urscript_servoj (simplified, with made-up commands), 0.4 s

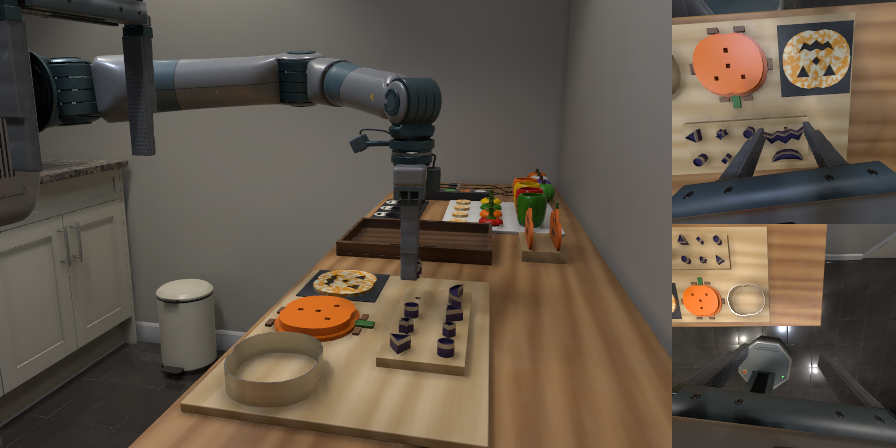R joints 123 33 -101 112 -62 88 -104, 506 -128 303, 0 0 -100, 0 -100 0, 128. L joints 96 44 -102 83 -85 82 -128, 687 331 82, 0 0 -100, -23 97 0, 70. Torso joints 696. Base. Camera 935 -532 352, -39 89 -22, 92 40 -1
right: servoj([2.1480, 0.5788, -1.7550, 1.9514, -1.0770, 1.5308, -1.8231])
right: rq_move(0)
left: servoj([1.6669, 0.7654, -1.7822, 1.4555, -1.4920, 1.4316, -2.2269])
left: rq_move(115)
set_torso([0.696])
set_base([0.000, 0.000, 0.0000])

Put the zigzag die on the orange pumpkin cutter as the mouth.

right: servoj([2.1487, 0.5784, -1.7545, 1.9497, -1.0760, 1.5320, -1.8239])
left: servoj([1.7160, 0.7755, -1.8224, 1.6076, -1.4803, 1.4186, -1.3821])
left: rq_move(134)
set_torso([0.695])
set_base([0.000, 0.000, -0.0003])
